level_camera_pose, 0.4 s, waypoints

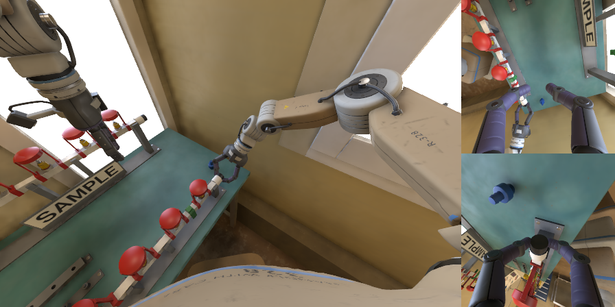R -42 513 328, -52 82 -23, 77 34 -53, 21, tips 0 -17 144, 0 20 145. L -273 273 245, 0 100 0, -63 0 78, 25, tips 0 21 146, 0 -21 146. Base. Camera 585, 0 76 65, 100 0 0
R490628332448582477577534447021t500500500i500500500 L432568311500600500437500578025t500500500i500500500 B500500500

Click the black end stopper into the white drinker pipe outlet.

R490628332448582475578534447026t500497500i500503500 L437576316514599510411508546053t500514500i500486501
